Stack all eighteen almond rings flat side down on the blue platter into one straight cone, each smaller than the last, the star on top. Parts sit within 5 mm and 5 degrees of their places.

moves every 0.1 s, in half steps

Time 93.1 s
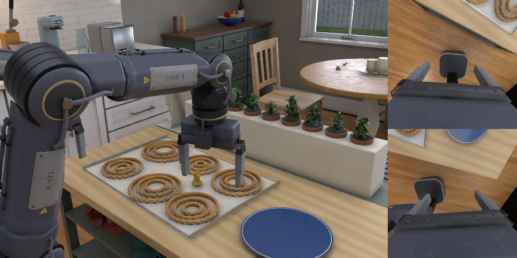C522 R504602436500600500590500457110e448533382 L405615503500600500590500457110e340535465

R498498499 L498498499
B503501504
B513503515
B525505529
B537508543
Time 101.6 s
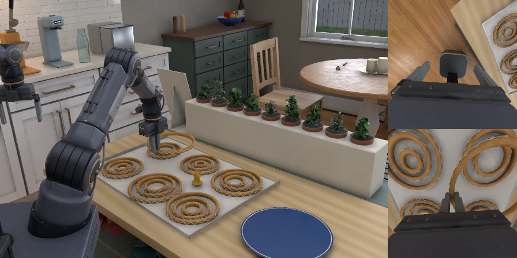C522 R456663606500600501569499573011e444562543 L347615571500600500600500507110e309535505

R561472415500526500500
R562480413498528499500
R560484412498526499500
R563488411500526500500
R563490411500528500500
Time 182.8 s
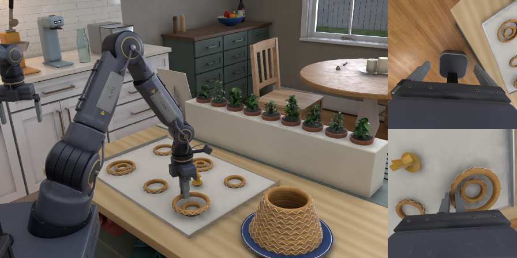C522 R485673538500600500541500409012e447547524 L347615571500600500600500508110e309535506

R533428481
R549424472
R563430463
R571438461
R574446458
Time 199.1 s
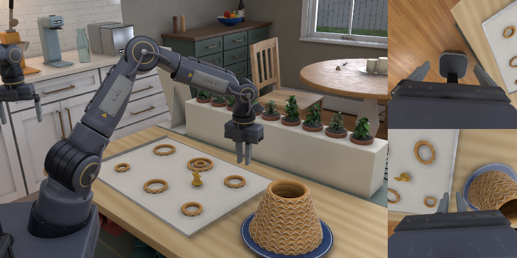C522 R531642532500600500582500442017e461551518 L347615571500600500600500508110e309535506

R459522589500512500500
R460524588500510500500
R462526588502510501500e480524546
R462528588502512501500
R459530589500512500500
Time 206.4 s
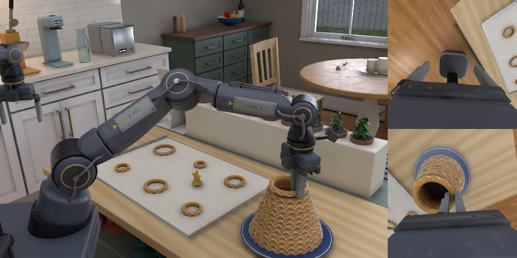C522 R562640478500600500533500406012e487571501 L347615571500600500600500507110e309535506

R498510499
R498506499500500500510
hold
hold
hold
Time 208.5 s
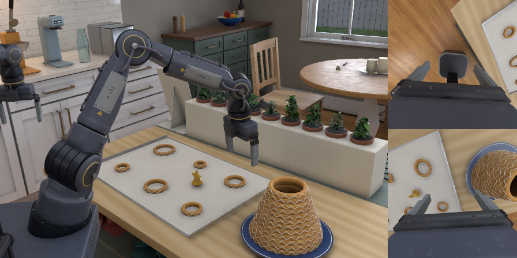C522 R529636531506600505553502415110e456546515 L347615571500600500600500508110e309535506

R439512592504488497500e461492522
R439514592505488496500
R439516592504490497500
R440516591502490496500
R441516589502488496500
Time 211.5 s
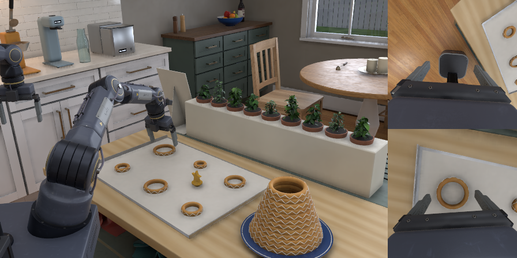C522 R460671642513597521586500449110e424588561 L347615571500600500600500508110e309535505

R499514497
R501530498e495528509
R500534500e498530508
R500526500e505524507
R501518498e504516502
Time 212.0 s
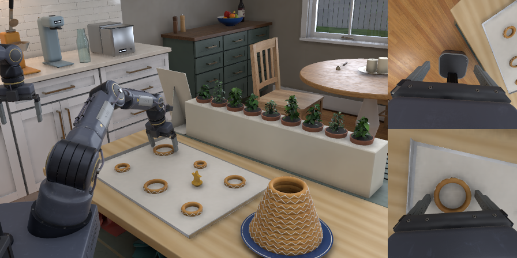C522 R461678642513597521586500449110e424593562 L347615571500600500600500508110e309534505

R499512497
hold
hold
R499498497502500501460
R499498497502500501460
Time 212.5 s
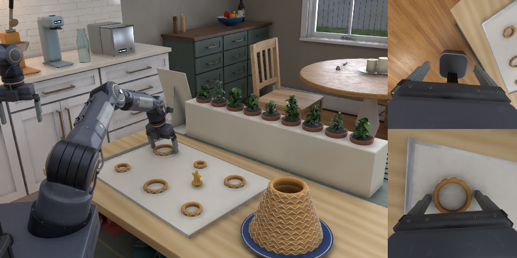C522 R461679642512597521586500449110e425594562 L347615571500600500600500508110e309535505

R499498497500500500460
hold
hold
R499498497500500500460
R499498497500500500490
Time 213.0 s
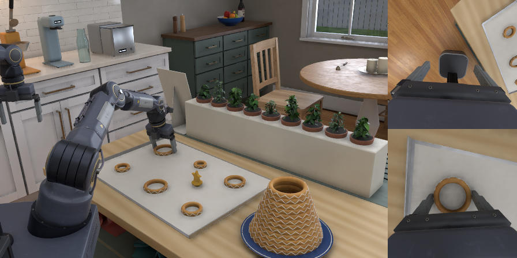C522 R461679642512597521586500449093e425594562 L347615571500600500600500508110e309535505

R498498499500500500490
R498498499500500500490
R499498497500500500490
hold
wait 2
R499480497
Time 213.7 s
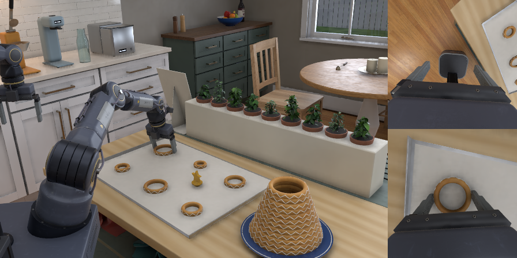C522 R461679642512597521586500449093e425594562 L347615571500600500600500508110e309535505

R500462496
R508446486
R517440468
R530440448
R544442430
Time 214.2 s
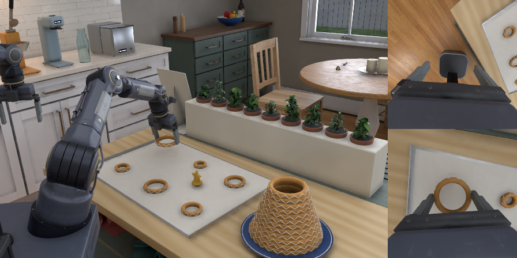C522 R466665634512597521586500449093e425580558 L347615571500600500600500508110e309534505

R550450420
R552454415
R553458413e518438458
R553462413e518446458
R554466416
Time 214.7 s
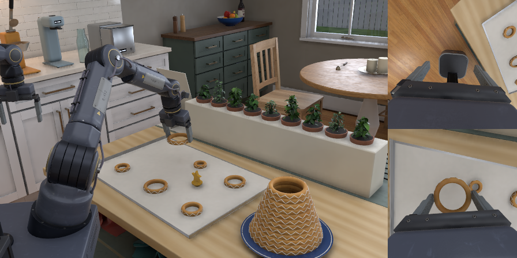C522 R480654611512597521586500449093e430561546 L347615571500600500600500508110e309535505

R556468412
R556470412
R553470413
R554470411
R554472411
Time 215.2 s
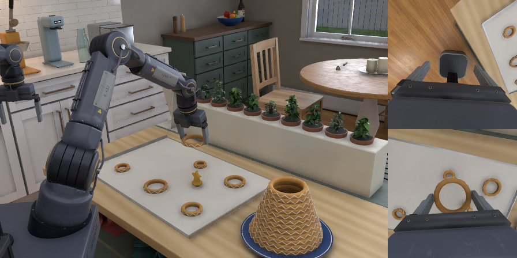C522 R495646588512597521586500449093e438549532 L347615571500600500600500508110e309535506

R557474410
R556474412
R553476413e523480458
R555476409e523484458
R554476411e524488459
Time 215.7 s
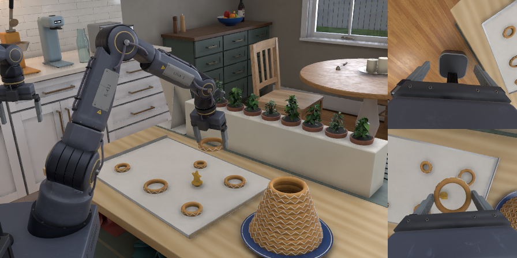C522 R511640564512597521586500449093e446542518 L347615571500600500600500508110e309535506

R555478409e523490460
R554478411
R557480410
R556480412
R554480411
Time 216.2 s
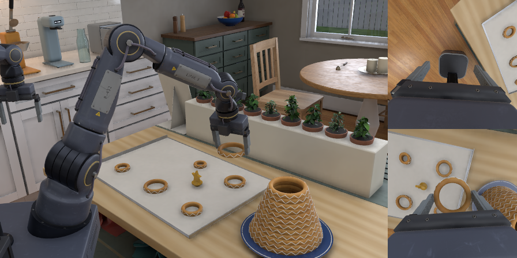C522 R526635540512597521586500449093e453541508 L347615571500600500600500508110e309535506

R555482409
R556484408
R556484412
R557484410
R556488408
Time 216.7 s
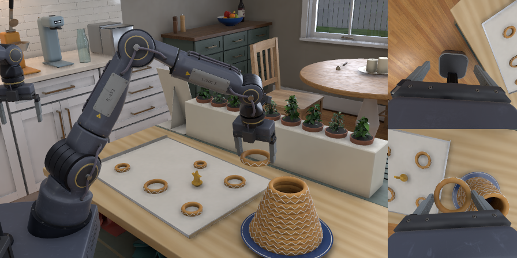C522 R542631516512597521586500449093e461544505 L347615571500600500600500508110e309535506

R556490408
R553492413
R550494420e549538492
R541498431e543538491
R535502444
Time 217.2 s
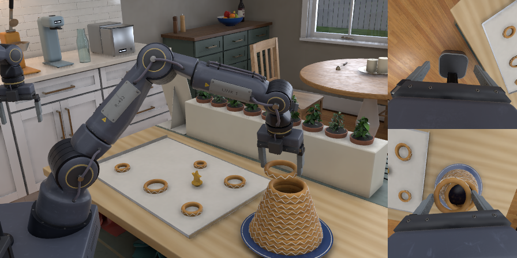C522 R555630495512597521586500449093e474554502 L347615571500600500600500508110e309535506

R523506460
R514508474
R505508487
R501504494
hold
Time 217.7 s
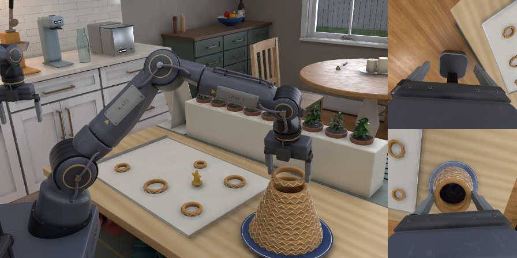C522 R559633490512597521586500449093e478558500 L347615571500600500600500508110e309535506

hold
R498508499
R498520499
R498522499
R498516499
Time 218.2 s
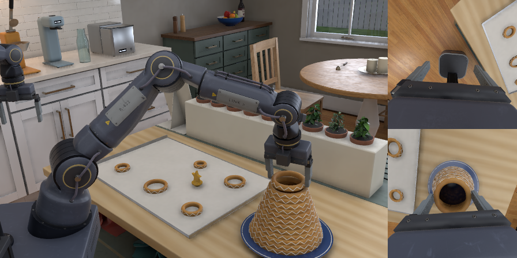C522 R559636491512597521586500449093e479559500 L347615571500600500600500508110e309535506

R496510498
R496506498500500500514
hold
R499500497
hold
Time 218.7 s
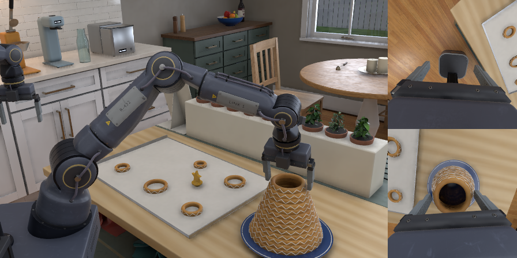C522 R559638490512597521586500449107e479559500 L347615571500600500600500508110e309535506

hold
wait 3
R498480499
R495464502
R478458511
R459460526499500502494
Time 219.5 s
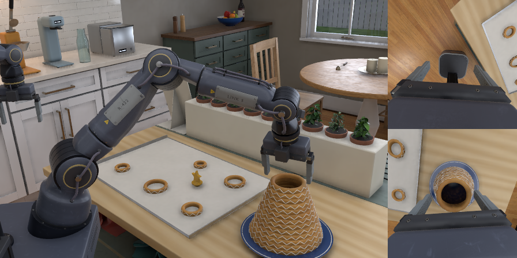C522 R557632492512597521586500449107e476556500 L347615571500600500600500508110e309535506

R434474544496500503500
R418490556494500503500
R411502561494500503500
R407510564495500504500
R411514561495500504500
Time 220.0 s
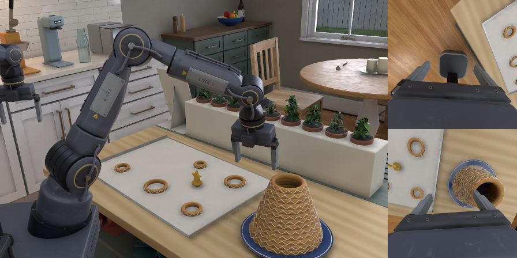C522 R536631507510598516586500449101e458541500 L347615571500600500600500508110e309535506

R412518559495500504500
R411522561495500504500
R408524562494500503500e466480479
R412524559494500503500
R411526561495500504500
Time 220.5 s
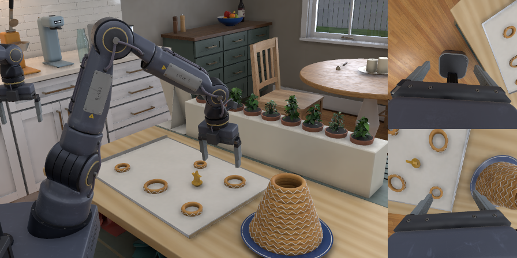C522 R512637524507599511586499449101e448535494 L347615571500600500600500508110e309535506

R411528561495500504500
R413530560496500503500
R411534561496500503500
R413534558495500504500
R412538559495498504500
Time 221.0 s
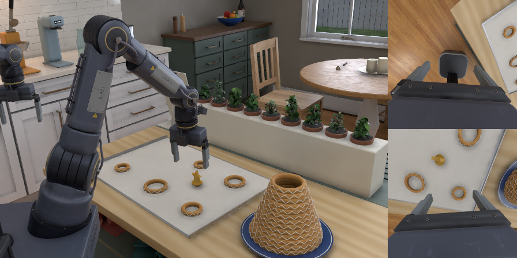C522 R489646541504600506586500449101e445534498 L347615571500600500600500508110e309535506

R417540558495500504500
R417542558496500503500
R418546556496500503500
R424550550496500503500
R433550546498500504500
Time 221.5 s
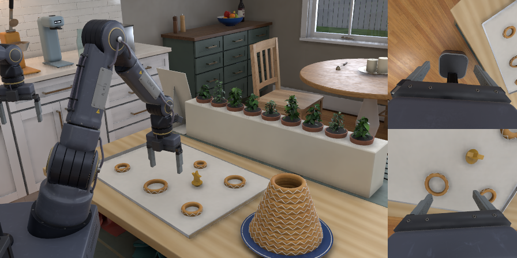C522 R467659557502600502586499449101e438539516 L347615571500600500600500508110e309535506

R446548537498500504500
R462544525
R474538515
R487526507
R495514502
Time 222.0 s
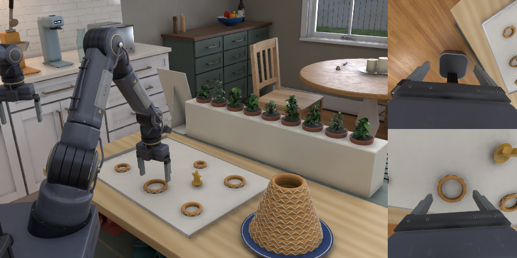C522 R458670564500600500586500449101e436545528 L347615571500600500600500508110e309535506

R498506499
hold
hold
hold
R500514500
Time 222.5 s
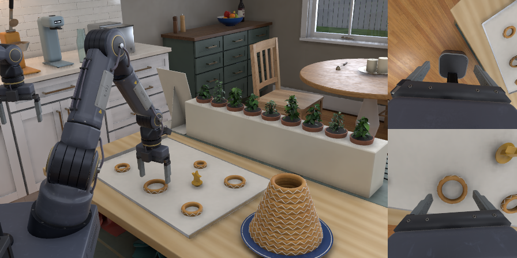C522 R457672564500600501586500449101e436546529 L347615571500600500600500508110e309535506

R500528500
R500530500
R501526498
R499518497500500500500
R499512497
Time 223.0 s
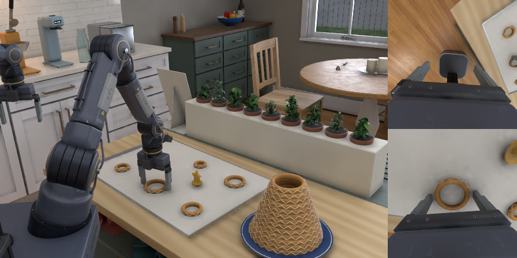C522 R458679564500600500586500449101e438550534 L347615571500600500600500508110e309535506

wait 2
R498498499
R498498499500500500460
R498498499500500500460
R499498497500500500460
R499500497500500500460
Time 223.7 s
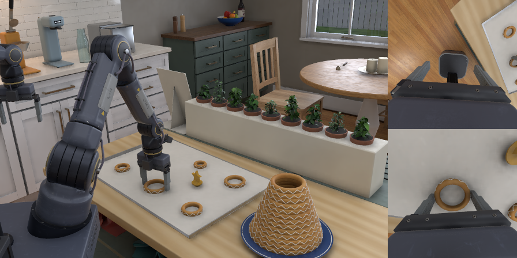C522 R458679564500600500586500449087e438551534 L347615571500600500600500508110e309535506

R499500497500500500490
R499498497500500500490
R499498497500500500490
R498498499500500500490
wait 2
R501498498
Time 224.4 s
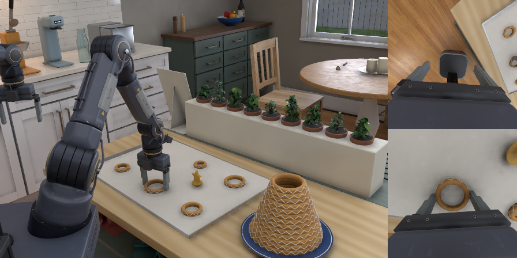C522 R458679564500600500586500449083e438551534 L347615571500600500600500508110e309535506

hold
hold
hold
R498482499
R499462497
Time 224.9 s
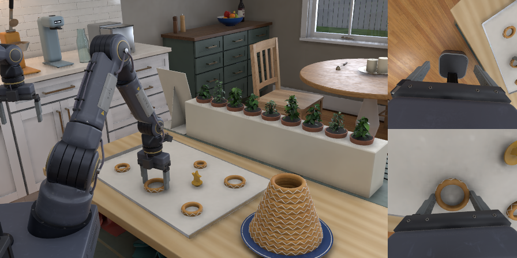C522 R458677564500600500586500449083e438550533 L347615571500600500600500508110e309535506

R508444489
R522434480e493464453
R542428468
R558430456
R572434446
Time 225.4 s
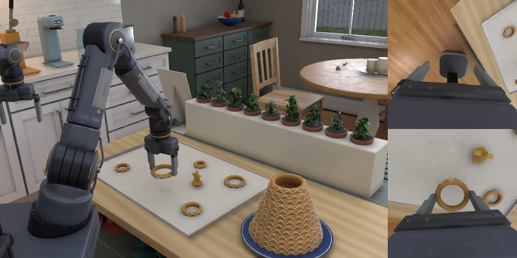C522 R468659556500600501586500449083e438540519 L347615571500600500600500508110e309535506

R579440440
R578448439
R580452439
R581454437
R584456436
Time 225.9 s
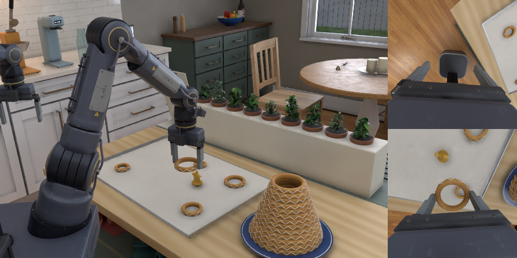C522 R490646540500600501586501449083e445536502 L347615571500600500600500508110e309535506

R584460436
R585462434
R584464436
R585464434
R584468436
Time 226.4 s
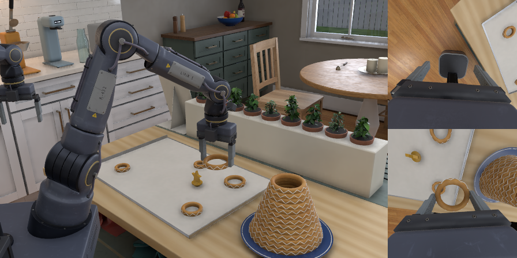C522 R514636523500600500586501449083e450537499 L347615571500600500600500508110e309535506

R585468434
R588470433
R587472435
R588476433
R586478432
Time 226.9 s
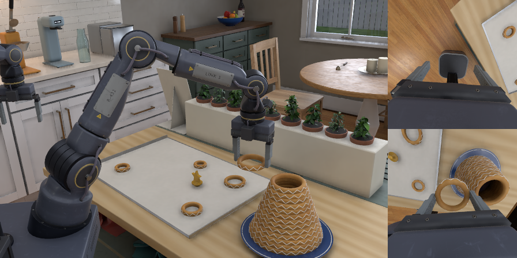C522 R538629505499600500586501449083e462545505 L347615571500600500600500508110e309535506

R581482437
R575486440
R566492449
R553498456
R537506470
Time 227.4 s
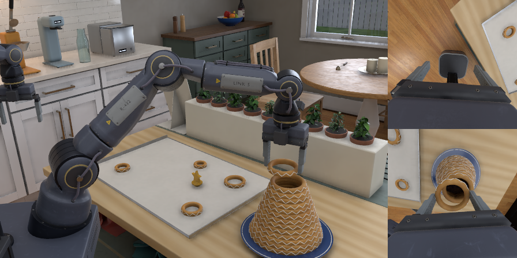C522 R556628491500600500586500449083e478559503 L347615571500600500600500507110e309535506

R522510480
R509508491
R502504496
R499500497
hold
hold
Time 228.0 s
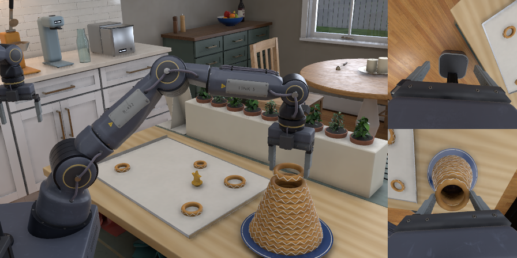C522 R558629490500600500586500449083e481562502 L347615571500600500600500508110e309535506

R497508496
R497520496
R496522498
R498516499
R498510499
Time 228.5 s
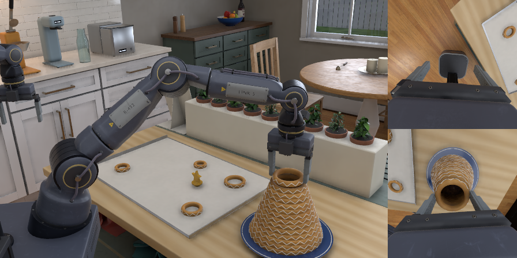C522 R558634490500600500586500449083e482563502 L347615571500600500600500507110e309535506

R499506497500500500515
hold
hold
hold
hold
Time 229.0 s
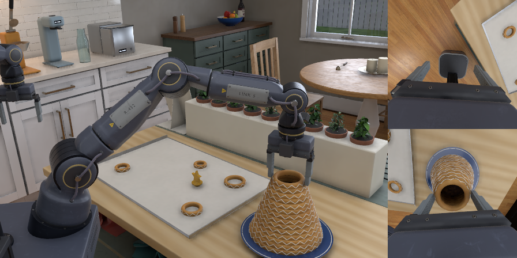C522 R558635490500600500586500449098e482564502 L347615571500600500600500508110e309535506

hold
hold
hold
R496482498
R497464501
R491454518500502500500
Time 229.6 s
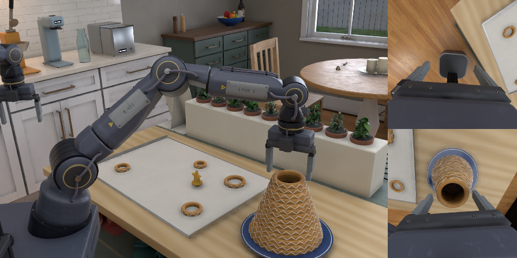C522 R558630490500600500586500449098e481562502 L347615571500600500600500508110e309535506

R481456540500506500494e478482520
R471472571501510498500
R462494593500512500500
R458510600500512500500
R460520601500512500500
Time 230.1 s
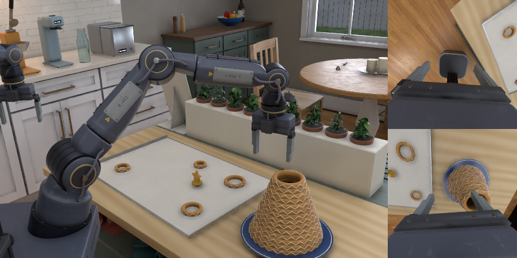C522 R549627513501600500580500440092e473556510 L347615571500600500600500508110e309535506

R460530601500514500500
R461536599502514501500
R460540596502512501500e479512548
R461544595500512500500
R463550596500512500500
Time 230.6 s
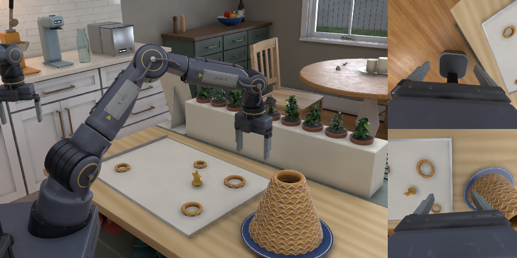C522 R539638540500600500572500431092e466558522 L347615571500600500600500508110e309535506

R464556589500512500500
R466562586502512501500
R467566580502510501500
R471572571501508498500
R476572558501508498500
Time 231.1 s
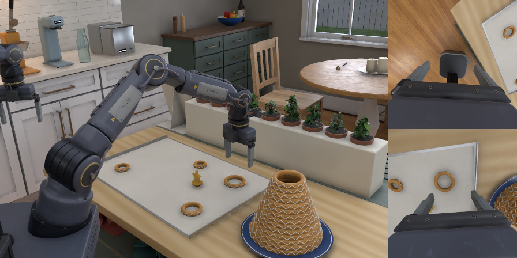C522 R531657561500600500565500424092e464567534 L347615571500600500600500508110e309535506

R483568541
R489560526502504501500
R494544511
R495530504
R497516501
